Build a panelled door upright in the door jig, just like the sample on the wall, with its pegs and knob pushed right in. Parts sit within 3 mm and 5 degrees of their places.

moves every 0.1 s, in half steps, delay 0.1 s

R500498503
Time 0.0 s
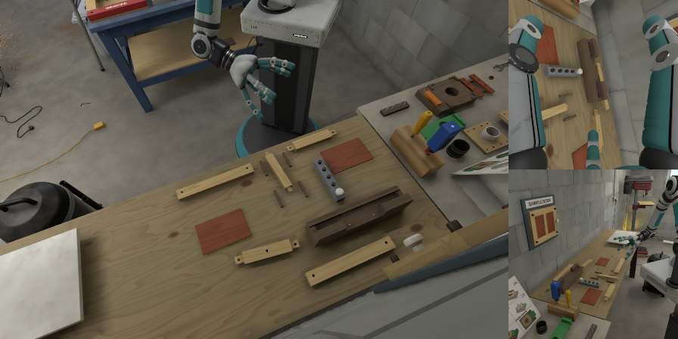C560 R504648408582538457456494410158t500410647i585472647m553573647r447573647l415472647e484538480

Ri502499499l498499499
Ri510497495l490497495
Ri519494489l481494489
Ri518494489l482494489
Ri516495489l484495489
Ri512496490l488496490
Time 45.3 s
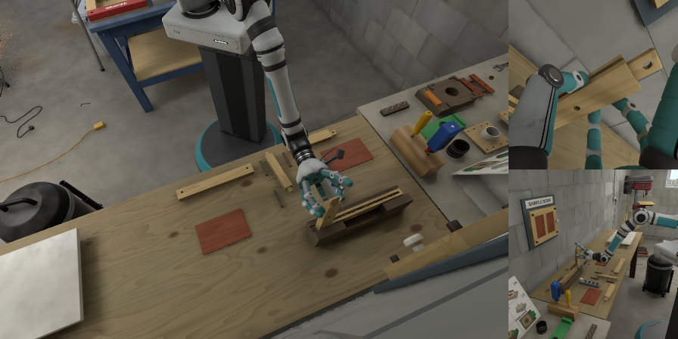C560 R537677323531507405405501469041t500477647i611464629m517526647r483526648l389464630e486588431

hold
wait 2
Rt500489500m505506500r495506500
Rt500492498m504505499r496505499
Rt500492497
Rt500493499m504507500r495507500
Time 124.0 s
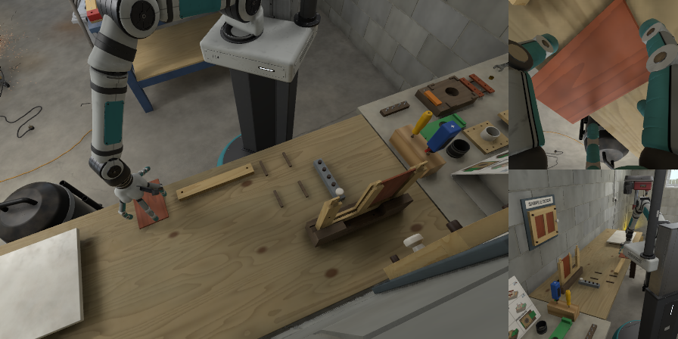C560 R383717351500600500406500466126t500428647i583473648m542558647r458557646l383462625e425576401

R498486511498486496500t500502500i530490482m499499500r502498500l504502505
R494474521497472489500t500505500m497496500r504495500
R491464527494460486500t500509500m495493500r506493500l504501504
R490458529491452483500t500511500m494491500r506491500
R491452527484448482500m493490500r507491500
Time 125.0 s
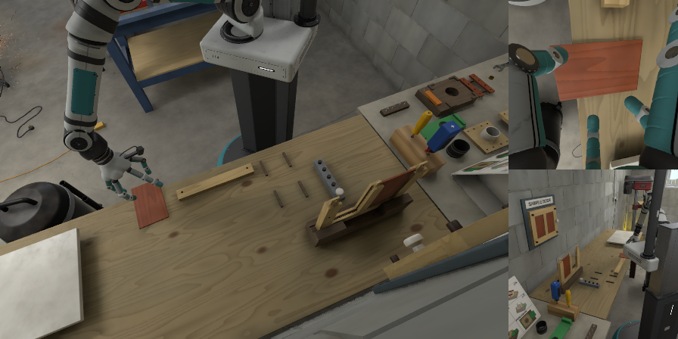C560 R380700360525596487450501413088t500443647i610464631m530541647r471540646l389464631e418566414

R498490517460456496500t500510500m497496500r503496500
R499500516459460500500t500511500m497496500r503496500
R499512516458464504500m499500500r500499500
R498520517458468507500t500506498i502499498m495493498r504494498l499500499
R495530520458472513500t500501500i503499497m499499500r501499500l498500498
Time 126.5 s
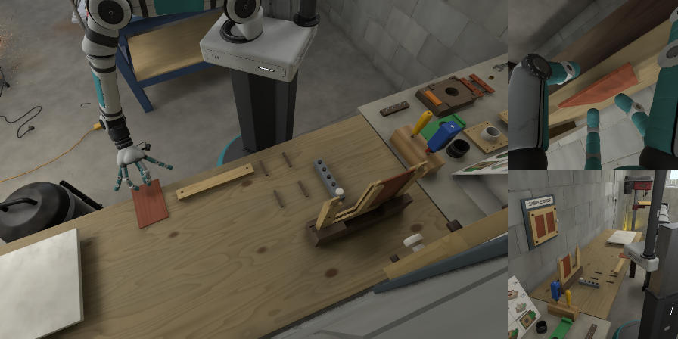C560 R375723372528571435528429435060t500462647i611464631m522531646r478530646l389464631e399587431

hold
hold
R507500490t500502500m499499500r501499500l499499499
R511502480t500505500m497496500r503496500
R515500473t500509500m495493500r505493500
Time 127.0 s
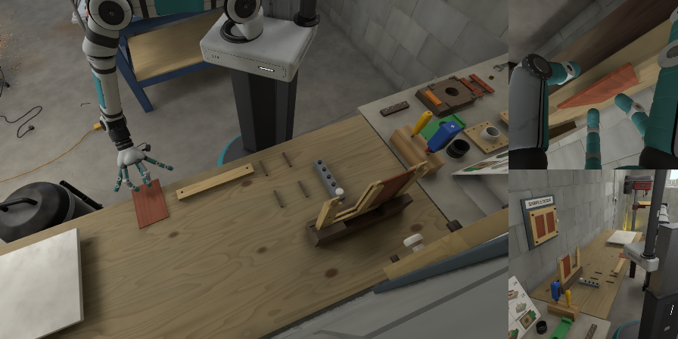C560 R376723370528571435528429435059t500463647i611464631m522530646r478530646l388464630e399587430

R516498471t500511500m494491500r506491500l499500499
R512498476t500511500m493491500r507491500
R509498481t500503499i501499499m499498499r501498499
R504490493t500510495i499500501m494492496r506492496l501500501
R501480501t500517490i497501503m491488492r509488492l503501503
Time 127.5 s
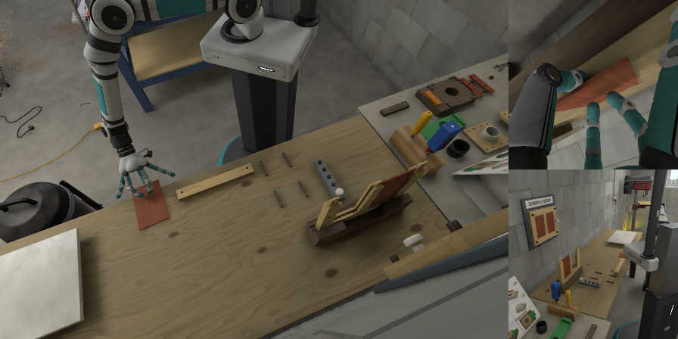C560 R379723364528571435528429435035t500475646i611464630m515521646r485521646l389464631e401588426

R500468506t500523487i494502505m488483490r512483490l506502505
R502458504t500516490i492503506m491488492r509488492l507503506
R503448497t500512493i493502505m495491495r505491495l507502505
R505442491t500512493i494502505l506502505
R508438486i494502504m497492496l506502504
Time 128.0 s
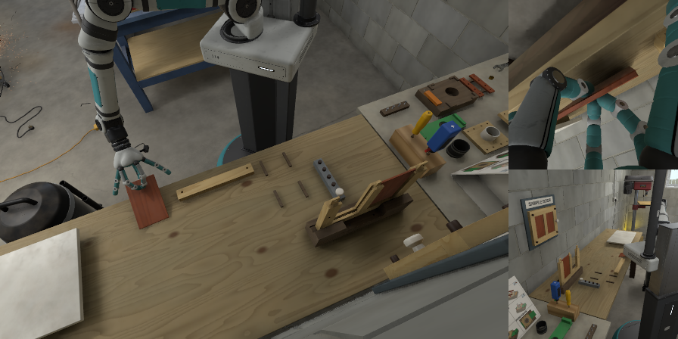C560 R379712364528571435528429435009t500489639i603466637m507511640r493511640l397467638e403579427

R512440481t500510495i494502504m496491496r503491496l506502504
R512450478t500508496i496501503l504501502
R509462481t500506497i496502503r504492496l504501502
R507478490t500504499m496494497r504494497l504501502
Rt500500501i500500499m498497499r502498499l505502503
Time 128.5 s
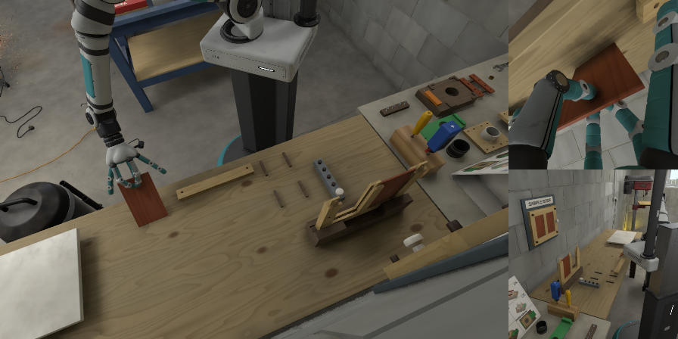C560 R381700359528571435528429435005t500492639i597469642m506510641r493509641l404469642e409568426

Rt500497503i501499499m500500501r501500501l505502502
Rt500496503i501500499m501501501r500502501
Rt500505502i505498496m500499502r501499502l493498495
Rt500508501i505498496m500499502r500499502l489496493
Rt500508501i507498495m500500502l487496492
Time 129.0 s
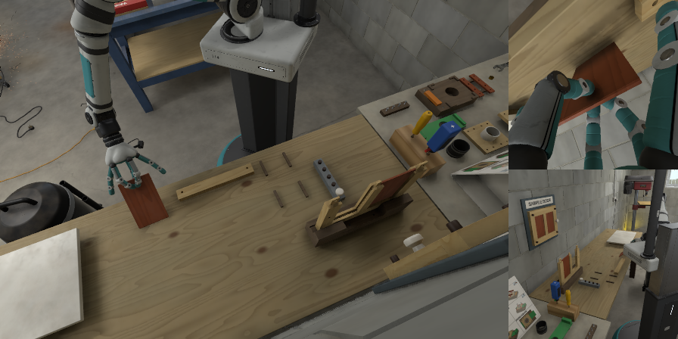C560 R381699358528571435528429435008t500489643i597469642m508510643r493510643l409470644e409568426

Rt500509500i508497494m500500502r500499502l488496492
Rt500509498i508498493m499499501l490497492
Rt500512496i507498494m499497501r500497501l492497493
Rt500512493i506498494m500495500r499496500
Rt500510492m500493499r498494499
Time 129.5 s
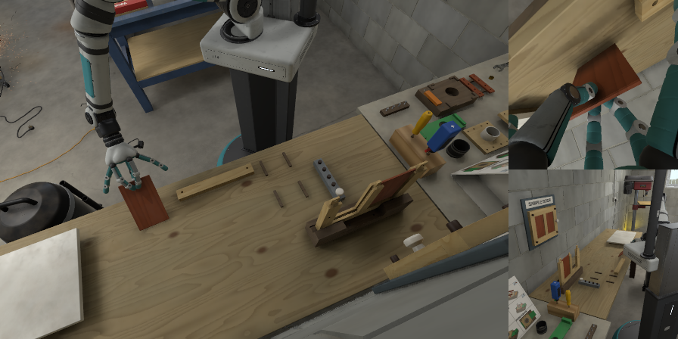C560 R381699358528571435528429435008t500496647i608465632m508513648r492513648l391464631e409568426

Rt500504495m501491497r498492498
hold
hold
hold
R509484487514500505500
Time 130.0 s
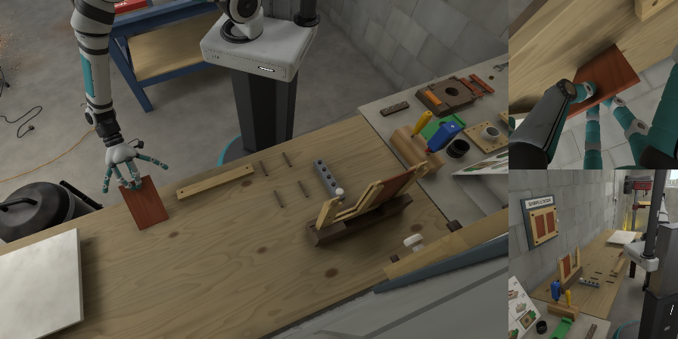C560 R381699358528571435528429435007t500493646i610464630m508510648r492510648l389464630e409568425

R516472471529500510500
R523462458536500514500
R524460454540500516500
R522464452539500517500
R521470454535498516500
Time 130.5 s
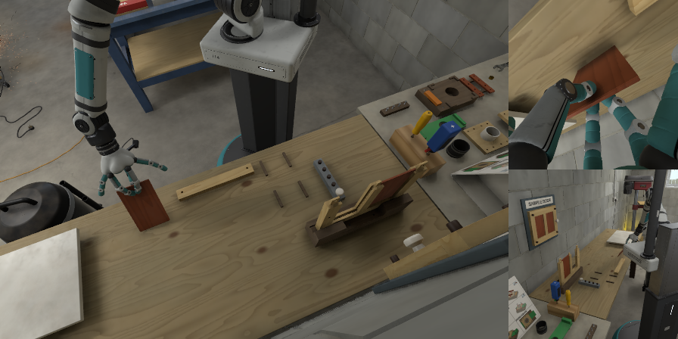C560 R385692349519589459534454418007t500492646i610464630m508510648r492510647l389464630e421558418

R521476454533498514500
R519478453533500514500
R522476450537500516500
R526470448539502517500
R539444455527502515500
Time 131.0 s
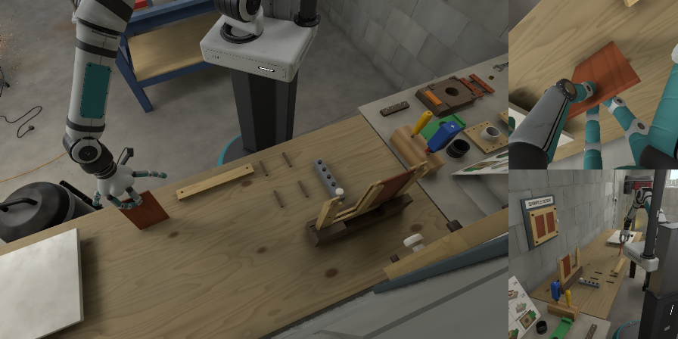C560 R391686337506599491540489409007t500493646i610464630m508510648r491510648l389464630e433557407

R557418468512502508500
R580418476
R598432477
R608442478501500499500
R611444483
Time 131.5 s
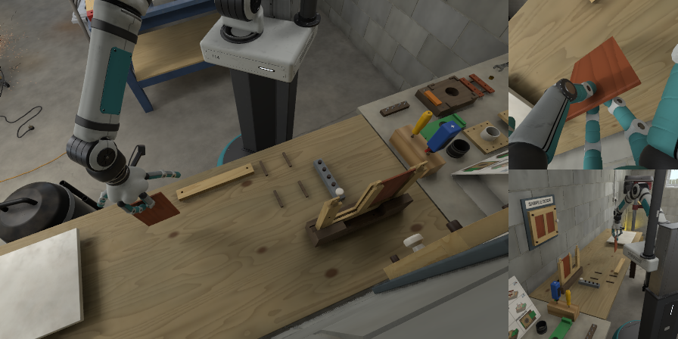C560 R411667328500600499539499408007t500493646i610464630m508510648r491510648l389464630e447549405

R610444490
R612444497500502500500
R613446501
R612448503
R612450503500500497500
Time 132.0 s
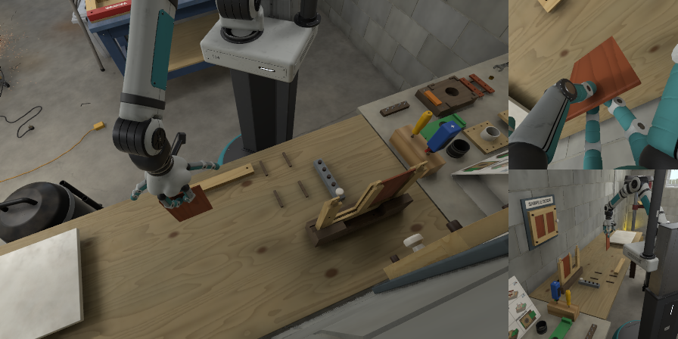C560 R442653326499600500538500407007t500493646i610464630m508510648r491510648l389464630e463538410

R612450503
R613450504
R613452504501502499500
R613454501
R615452500
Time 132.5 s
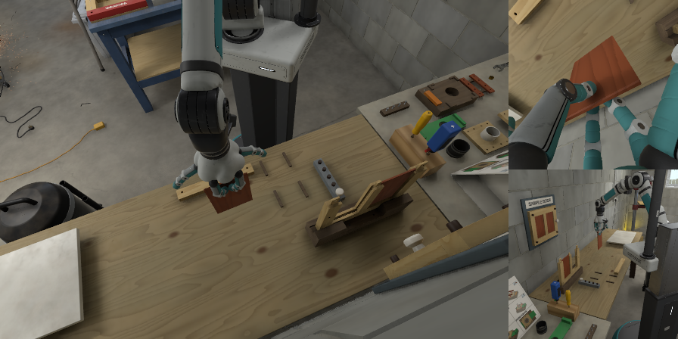C560 R471641326499600500537500407007t500493646i610464630m508510648r491510648l389464630e476532417

R615454500
R615452500
R615454500
R615454500
R613456504
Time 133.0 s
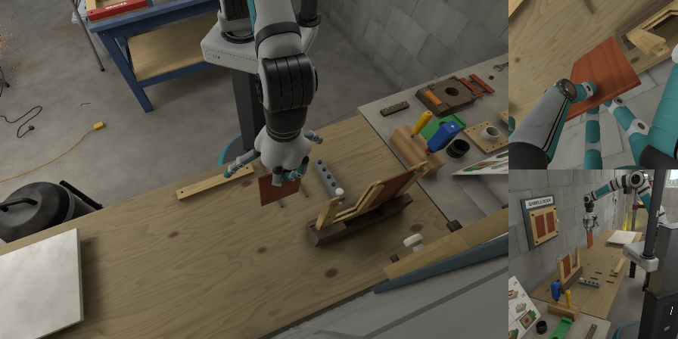C560 R507628325499600500537500407007t500493646i610464630m508510648r491510648l389464630e487530420

R615454509
R615454514
R613456520
R613458526
R607464526
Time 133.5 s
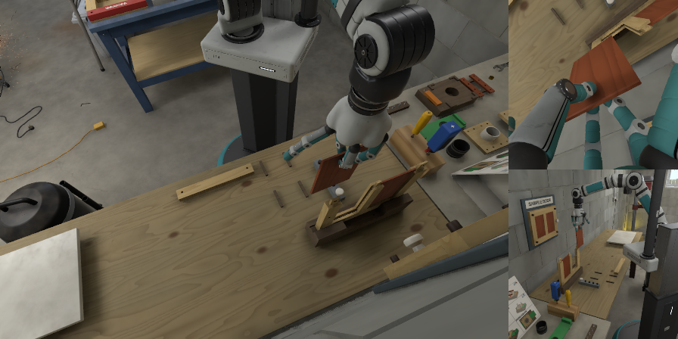C560 R539616328499600500537501407007t500493646i610464630m508510648r491510648l389464630e497532420

R575486507
R539506484
R512510484
R501502496
hold
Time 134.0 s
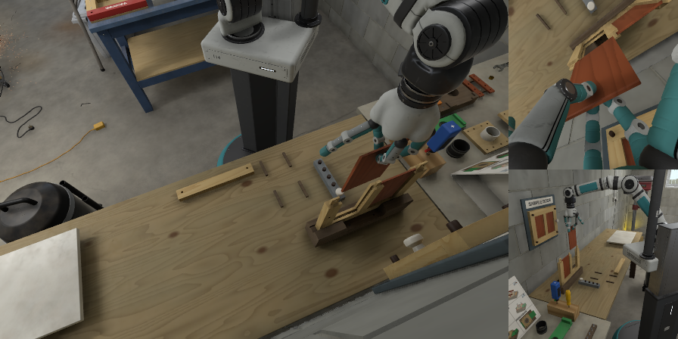C560 R554615327499600501537501407007t500493646i610464630m508510648r491510648l389464630e505537417

R499496504499500499500
hold
R497498500
R496500493
R495504487500502500500
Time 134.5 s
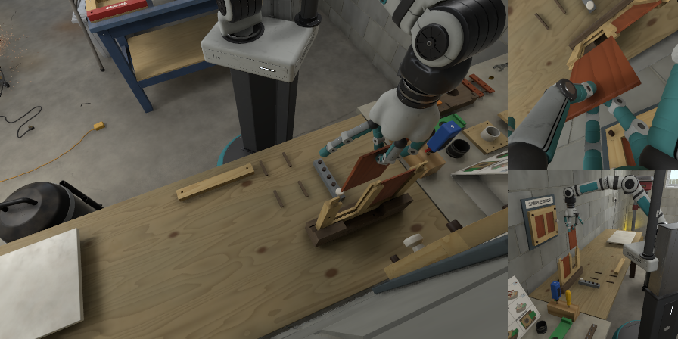C560 R553614327500600500537500407007t500493646i610464630m508510648r491510648l389464630e505537417

R497512492
R499520499
R499522504
R499520504
R499516504
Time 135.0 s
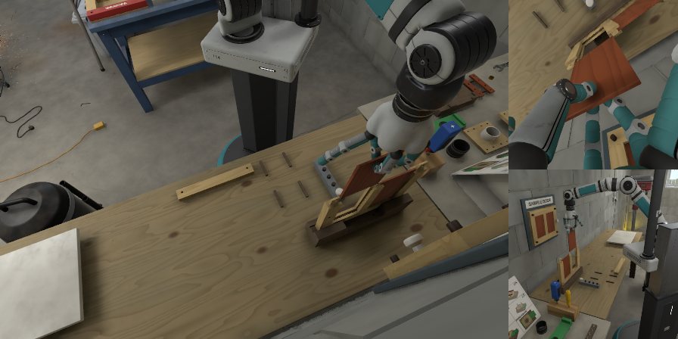C560 R553620325500600500536500407007t500493646i610464630m508510648r491510648l389464630e506539414

R499510501
R497504503
hold
hold
hold
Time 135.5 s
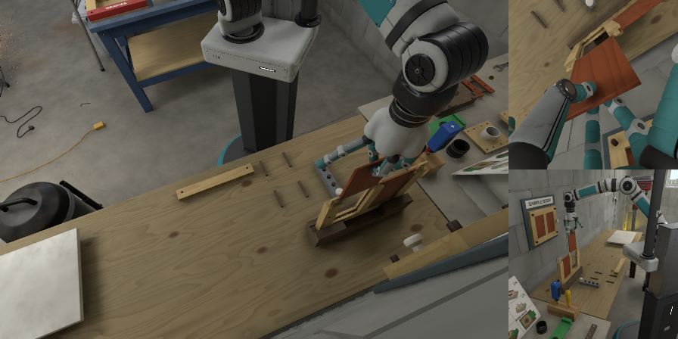C560 R553622325500600500536500407007t500493646i610464630m508510648r491510648l389464630e506539414

hold
hold
R499496504
R497496506
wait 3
R499500501
R500502500
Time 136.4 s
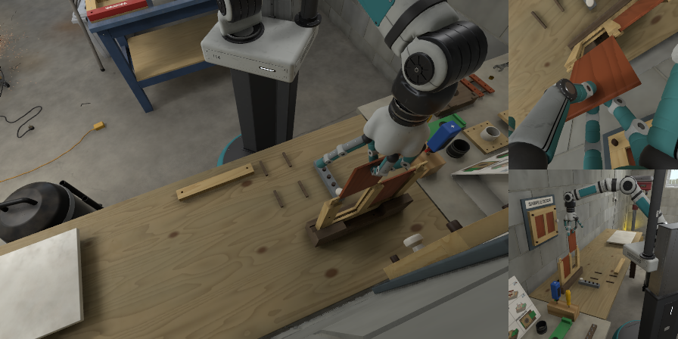C560 R553622325500600500536500407007t500493646i610464630m508510648r491510648l389464630e506539414

R500504500
R500504503
R499504504
R499504504
R497506503
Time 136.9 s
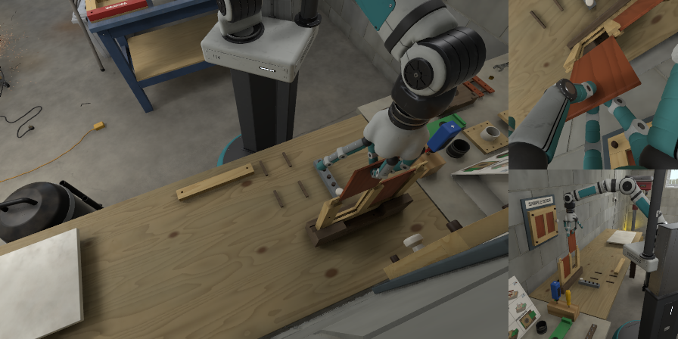C560 R553624325500600500536500407007t500493646i610464630m508510648r491510648l389464630e506539413

R497508503
R499508504
R499508504
hold
hold
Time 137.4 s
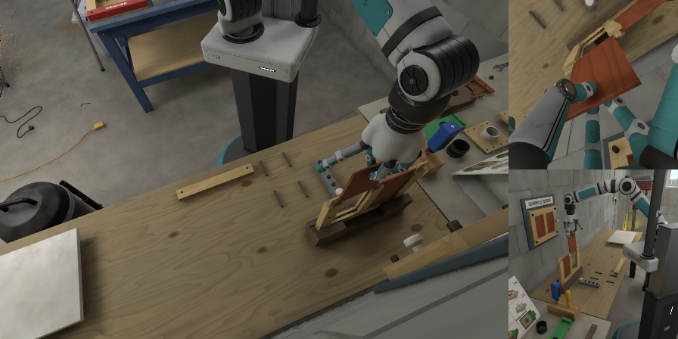C560 R553626325500600500536500407007t500493646i610464630m508510648r491510648l389464630e506540413

hold
R499510504497500500500
R499524507
R499534510497498500500
R500542508494498500500
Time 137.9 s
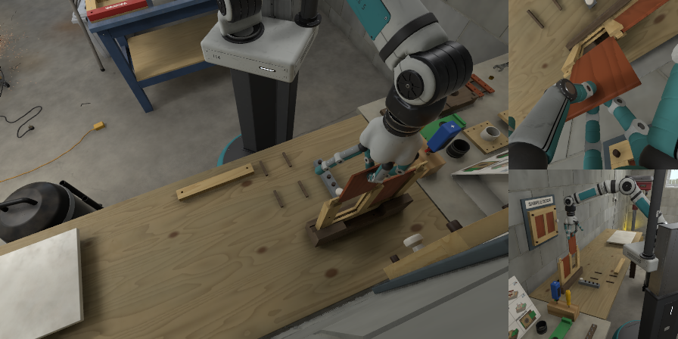C560 R553630325500600499536499407007t500493646i610464630m508510648r491510648l389464630e506540413

R499552510494500500500
R499558510496500502500
R500562508496500502500
R500564506
R497566506
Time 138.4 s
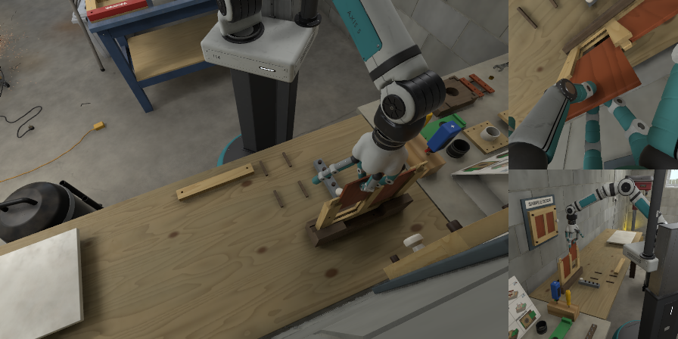C560 R553643327499600496537496407007t500493646i610464630m508510648r491510648l389464630e508541412

R499562504
R499552504
R499542504
R499532504
R497522503
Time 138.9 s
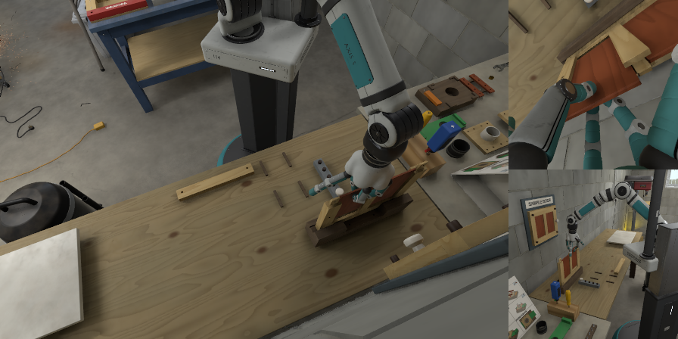C560 R553660327499600495536496407007t500493646i610464630m508510648r491510648l389464630e511547407

R499516501499500499500
R499512501
R499504504
R499500504
hold
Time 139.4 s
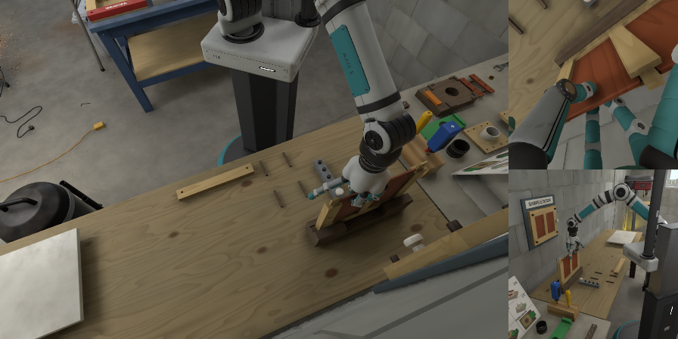C560 R553666327499600494536495407007t500493646i610464630m508510648r491510648l389464630e511548406

hold
Rt500491500m504505500r496505500
hold
Rt500491500m504505500r496505500
Rt500491499m503506500r497506500
Rt500492501m503506500r497506500
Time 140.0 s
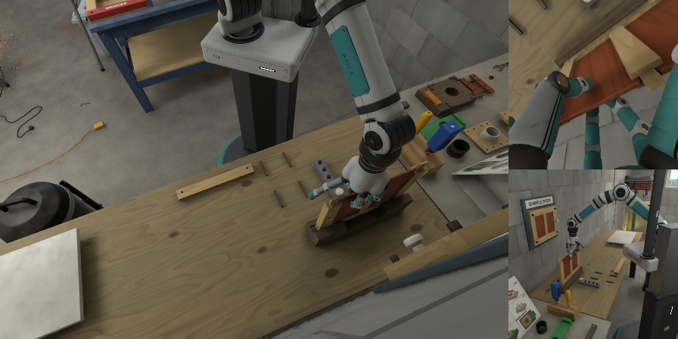C560 R553666327499600495536495407019t500485646i610464630m511514647r488514647l389464630e511549406

Rm503506500r497506500
Rt500498501m504505499r497506499
Rm504506499r496506499
Rm505506500r496506500
Rm506508501r494508501
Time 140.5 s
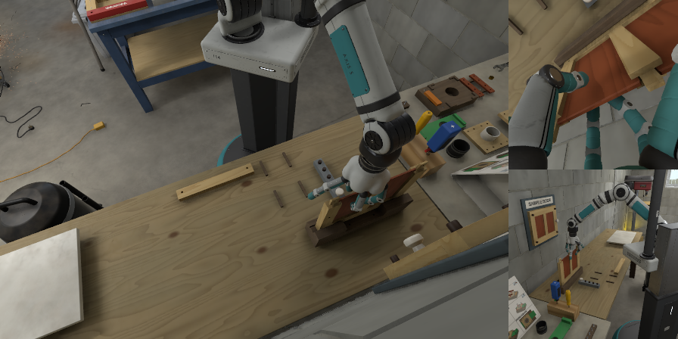C560 R553666327499600495536495407035t500478646i610464630m516521646r484522647l389464630e511548406

Rm506509501r494508501
Rm506509501r494508501
Rm506509501r494508501
R499486504m506509500r494508500
R499472504m506509500r494508500
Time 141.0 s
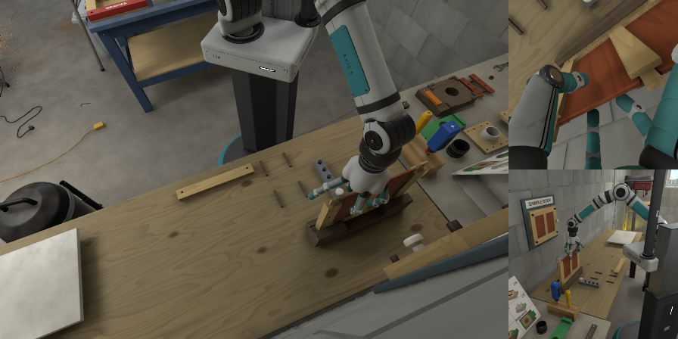C560 R553666327499600495536495407053t500478646i610464630m524533648r476533648l389464630e511548406

R499462501m506508500r494508500
R499456501m507509499r494509499
R499454501m507508499r494508499
R499460504m505507499r495508499
R499476504
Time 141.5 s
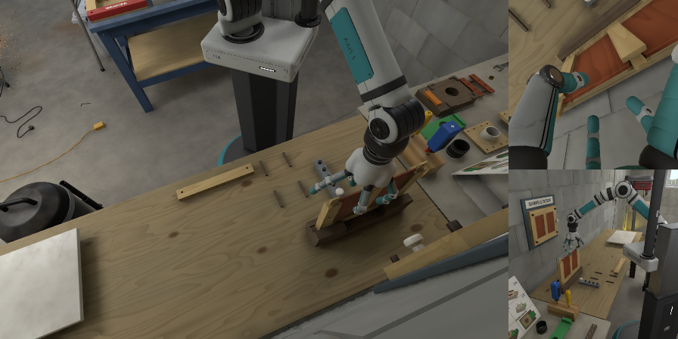C560 R553658327499600494536495407071t500478646i610464630m532544647r468543648l389464630e510545409

hold
Rr499501500
hold
R494496503499502501500
R469492510494516500500
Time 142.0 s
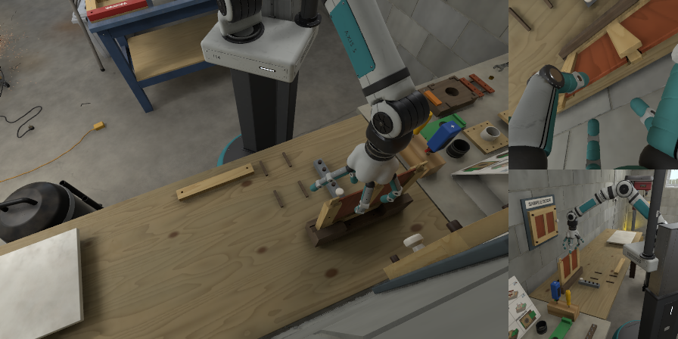C560 R553654327499600495536495407080t500478646i610464630m536549647r464549647l389464630e509544410

R441490519491532497500
R413486531489546498500
R398484542484556496500
R393486553484558494500
R398492563486558492500
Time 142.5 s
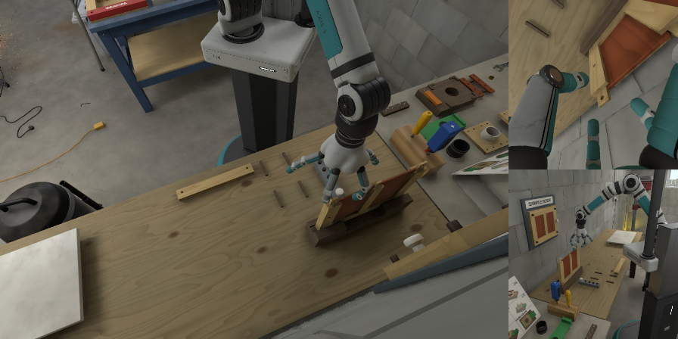C560 R535651332498599486503486401080t500478646i610464630m536550647r464549647l389464630e500533419

R402498570486558492500
R404504574487560491500
R404514574490566488500
R405526570492572485500
R406538560497580483500
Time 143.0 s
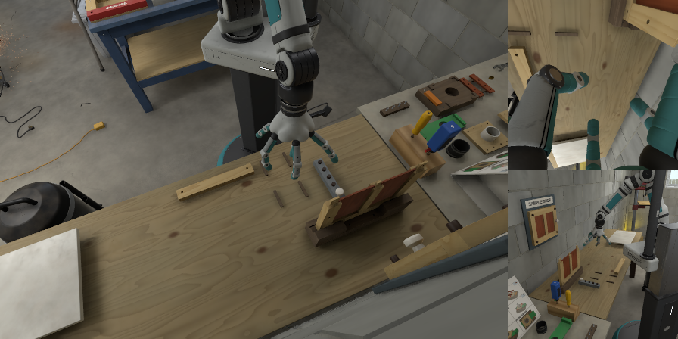C560 R508652351496597475447476419080t500478646i610464630m536550647r464549647l389464630e487522438

R406548549501588482500
R408554535504590484500
R413560520507590487500
R414566507510590490500
R416572499511590491500
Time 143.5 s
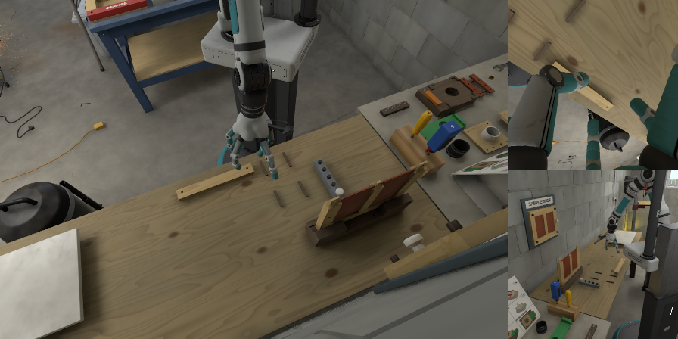C560 R483666362492598481402489485080t500478646i610464630m536550647r464549647l389464630e482523435

R415578497512590492500
R415584500514588494500
R418586506514586497500
R423588513514584499500
R429592524513580501500
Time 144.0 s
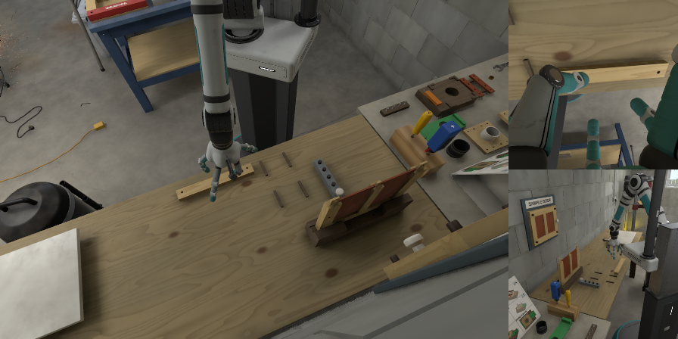C560 R462686362491600499419493558080t500478646i610464630m536550647r464549647l389464630e471537410

R437592526511570502500
R462578517507542501500
R488556508501514501500
R500528503499502501500
hold
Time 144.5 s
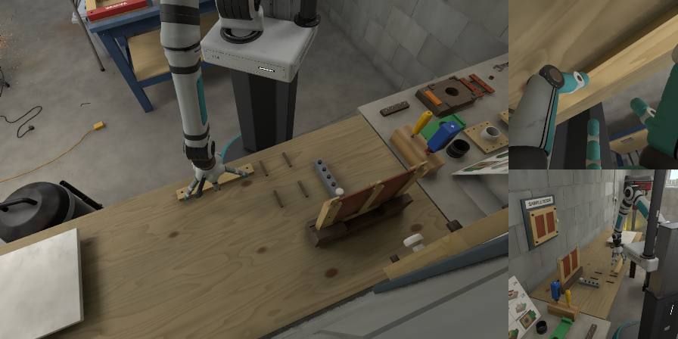C560 R447710367495599515464485592080t500478646i610464630m536550647r464549647l389464630e460555395

hold
hold
hold
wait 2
R499500501
hold
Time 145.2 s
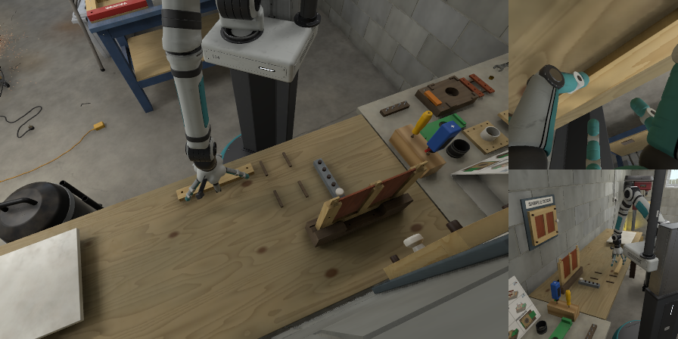C560 R447712367495599514464485592080t500478646i610464630m536550647r464549647l389464630e460555395

hold
hold
R499510501
R500522500
R500528500
R499526501
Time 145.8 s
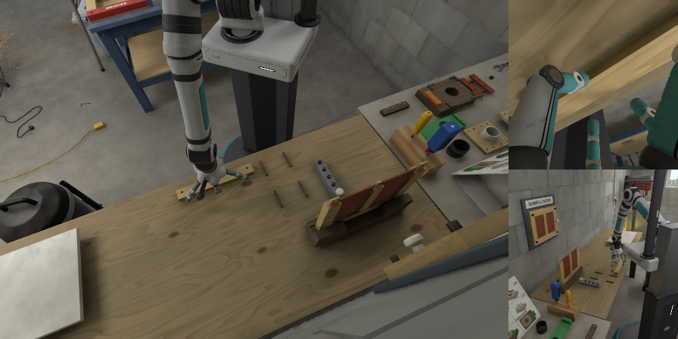C560 R447714367495599514464485592080t500478646i610464630m536550647r464549647l389464630e459558393

R499520504
R499512501
R499506501
hold
hold
